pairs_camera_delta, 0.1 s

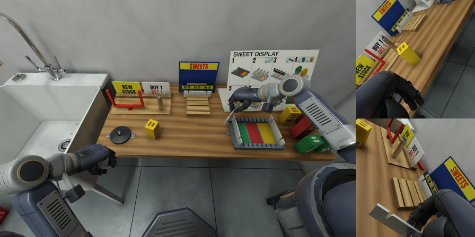R 252 -42 665, -8 55 83, -76 -58 30, 0, tips 15 38 124, 24 53 125, 6 53 125, -10 40 58, -22 40 53. L -245 170 519, 0 62 79, -51 68 -53, 14, tips 15 -32 124, 24 -61 126, 7 -60 125, -10 -40 66, -22 -40 59. Base. Camera 614, 0 -62 -78

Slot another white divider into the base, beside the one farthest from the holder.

R: position x=+49 y=+23 z=-11 rotation rx=-0.6 ry=-9.0 rz=-11.4 thumb thumb_x=+1 thumb_y=+10 thumb_z=-3 index index_x=-1 index_y=-6 index_z=-2 middle middle_x=+0 middle_y=-5 middle_z=-2 ring ring_x=+0 ring_y=+1 ring_z=-1 little little_x=+0 little_y=+0 little_z=-1 | L: position x=+0 y=+0 z=+0 ring ring_x=+0 ring_y=+0 ring_z=+0 little little_x=+0 little_y=+0 little_z=+0 | base forward=+0 left=+0 turn_left=+0.0
